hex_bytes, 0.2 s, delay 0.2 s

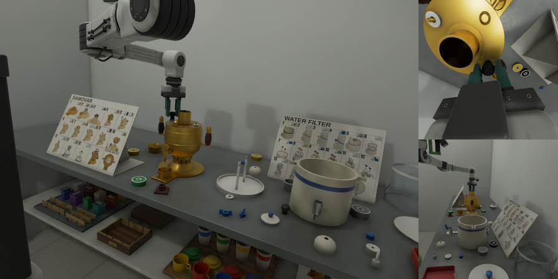R -142 227 1127, 0 100 0, -91 0 -40, 32. Base. Camera 469, 2 28 96, 100 -9 0

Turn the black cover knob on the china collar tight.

8038047FC8048002D9A96800800800
